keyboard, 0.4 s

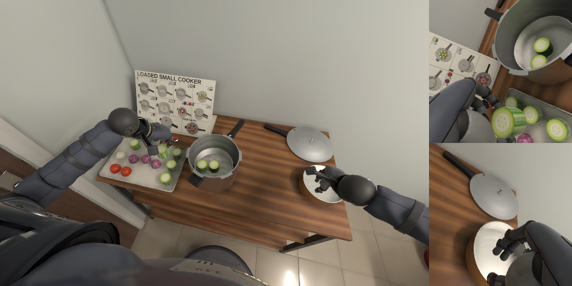R 386 596 257, 0 100 0, 51 0 86, 26, tips 15 27 125, 24 68 125, 7 67 126, -10 40 66, -21 39 59. L -201 529 375, -25 97 0, -69 -18 -70, 26, tips 15 -19 124, 15 -75 125, 6 -45 63, -10 -42 56, -22 -42 51. Base. Camera 727, 0 80 61, 100 0 0

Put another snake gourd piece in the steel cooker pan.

L> d80 r4 w26 e16 x15
